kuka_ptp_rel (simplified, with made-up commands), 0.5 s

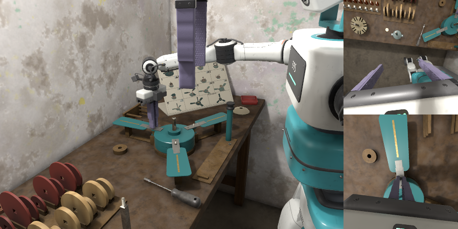R joints 84 28 -94 45 -89 82 -133, 620 -301 91, 0 0 -100, -50 -86 0, 9. L joints -18 140 53 92 -40 106 -139, 362 252 493, 0 0 -100, 0 -100 0, 128. Torso joints 378. Base. Camera 289 736 626, 21 -89 -41, -97 -22 -3

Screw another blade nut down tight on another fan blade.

R: PTP_REL {A1 0.00, A2 0.43, A3 0.16, A4 0.79, A5 -0.18, A6 -0.05, A7 56.56}
R: GRIP(0.0)
L: PTP_REL {A1 0.09, A2 -0.02, A3 0.02, A4 0.04, A5 0.04, A6 0.05, A7 0.04}
